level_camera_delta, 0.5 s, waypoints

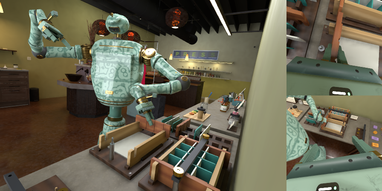R -438 -84 820, 75 62 -24, -15 -19 -97, 110. L 80 301 797, 49 80 -36, -59 0 -81, 18. Base. Camera 1245, 2 18 98, 100 -10 0

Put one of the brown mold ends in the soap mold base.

R500500500 L500534501500500500482 B500500500
